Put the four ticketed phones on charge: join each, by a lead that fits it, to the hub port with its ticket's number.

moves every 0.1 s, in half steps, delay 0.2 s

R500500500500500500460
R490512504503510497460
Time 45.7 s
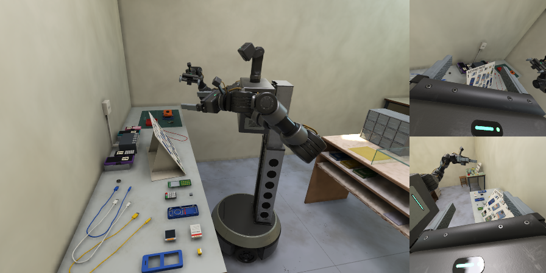C524 R477561599502510401401484497110e506603694 L487554458414511551548480585110e597587424

R472532511504524493460
R460544516504534490460
R457548519506536489460
R460550519507536490470
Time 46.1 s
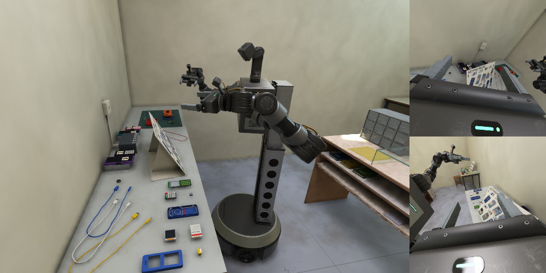C524 R473566601491512401401488508077e507605695 L487554458414511551548480585110e597587424

R459554518507536490500
R459554518506536489500
R460554519506538489500
R461556521506538489500
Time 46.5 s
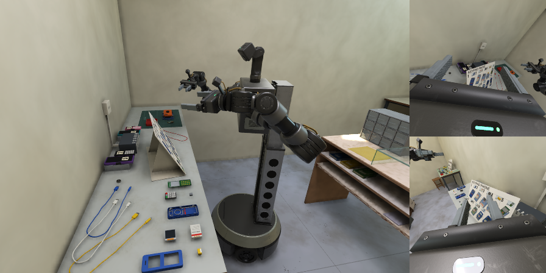C524 R464577605466518408406494533040e512610699 L487554458414511551548480585110e597587424

R461556521506536489500
R461558521507536490500
R461558523507538490500
R461560523506538489500
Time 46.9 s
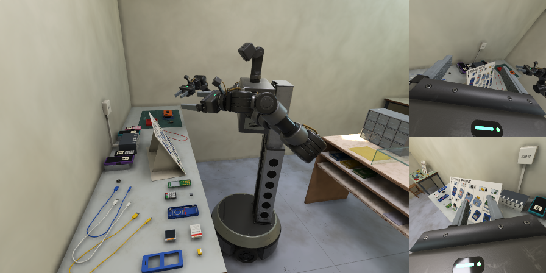C524 R455589609445526421418500557040e515614700 L487554458414511551548480585110e597587424

R460560525506536489500
R461562526506536489500
R461562526506538489500e493522476
R461564526506538489500
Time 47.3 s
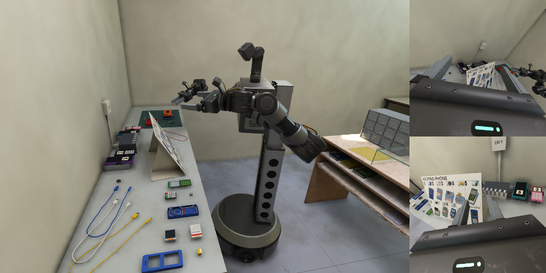C524 R447602614428534440437502577040e516618698 L487554458414511551548480585110e597587424

R461564526506536489500
R461566529503536489500
R461564532503536489500
R461566532504538490500
